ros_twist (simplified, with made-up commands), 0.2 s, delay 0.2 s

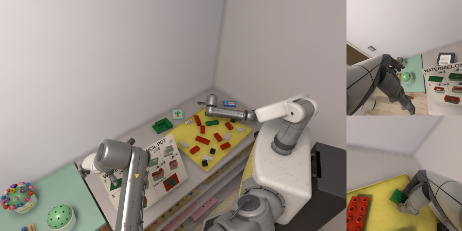R 452 -637 831, 0 -1 -100, 12 -99 1, 16, tips 15 27 135, 16 72 136, 6 47 80, -11 43 71. L 606 295 1238, 0 0 -100, -100 0 0, 104, tips 9 10 133, 25 -112 135, 6 -113 135, -11 -113 131. Base. Camera 198 563 1913, 31 -67 -68, -91 -41 -1

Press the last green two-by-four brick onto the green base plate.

right_twist: {linear: {x: 0.094, y: 0.100, z: 0.097}, angular: {x: -0.01, y: 0.00, z: 0.33}}
right_gripper: {position: 0.000}
right_thumb: {thumb_x: 0.006, thumb_y: 0.056, thumb_z: -0.022}
right_index: {index_x: 0.010, index_y: -0.049, index_z: -0.027}
right_middle: {middle_x: 0.000, middle_y: 0.000, middle_z: -0.009}
right_ring: {ring_x: 0.000, ring_y: -0.005, ring_z: -0.005}
left_twist: {linear: {x: -0.002, y: -0.001, z: 0.001}, angular: {x: 0.00, y: 0.00, z: 0.00}}
left_gripper: {position: 0.104}
left_thumb: {thumb_x: 0.000, thumb_y: 0.000, thumb_z: 0.000}
left_index: {index_x: 0.000, index_y: 0.000, index_z: 0.000}
left_middle: {middle_x: 0.000, middle_y: 0.000, middle_z: 0.000}
left_ring: {ring_x: 0.000, ring_y: 0.000, ring_z: 0.000}
cmd_vel: {linear: {x: 0.000, y: 0.000}, angular: {z: 0.00}}
